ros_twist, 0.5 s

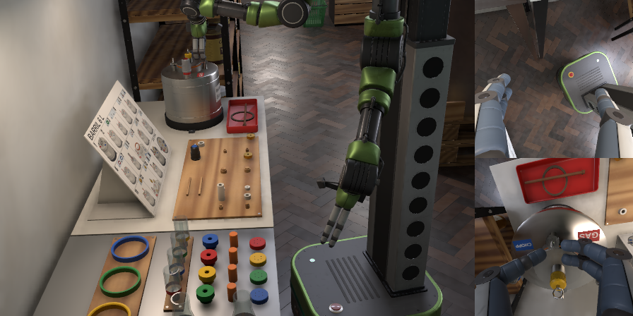R 469 -472 243, -1 -5 -100, 27 96 -5, 20, tips 0 -19 130, 12 18 131, -12 17 131. L 240 339 12, 21 -27 -94, -52 -84 12, 126, tips 0 75 145, 12 -74 147, -12 -74 147. Base. Camera 670 1498 868, -14 -87 -47, -98 19 -6

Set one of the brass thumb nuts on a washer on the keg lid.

right_twist: {linear: {x: 0.000, y: -0.001, z: 0.037}, angular: {x: 0.00, y: 0.00, z: 0.00}}
right_gripper: {position: 0.020}
right_thumb: {thumb_x: 0.000, thumb_y: 0.000, thumb_z: 0.000}
right_index: {index_x: 0.000, index_y: 0.000, index_z: 0.000}
right_middle: {middle_x: 0.000, middle_y: 0.000, middle_z: 0.000}
left_twist: {linear: {x: 0.000, y: 0.000, z: 0.000}, angular: {x: 0.00, y: 0.00, z: 0.00}}
left_gripper: {position: 0.126}
left_thumb: {thumb_x: 0.000, thumb_y: 0.000, thumb_z: 0.000}
left_index: {index_x: 0.000, index_y: 0.000, index_z: 0.000}
left_middle: {middle_x: 0.000, middle_y: 0.000, middle_z: 0.000}
cmd_vel: {linear: {x: 0.000, y: 0.000}, angular: {z: 0.000}}
